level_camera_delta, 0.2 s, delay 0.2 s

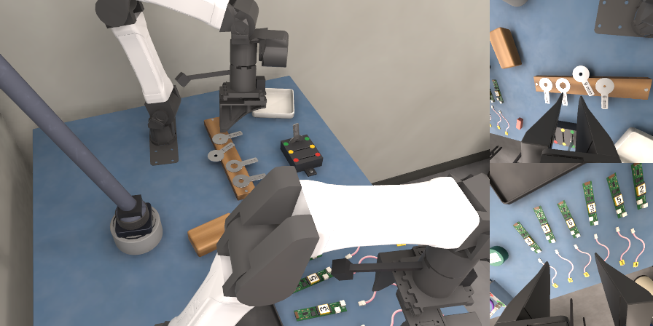R 215 619 289, -1 100 2, -13 -2 99, 75. L -53 629 739, -3 96 -29, -8 28 96, 27. Camera 740, 0 71 70, 100 0 0

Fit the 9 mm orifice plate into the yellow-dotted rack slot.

R500500500 L487509503526457500499
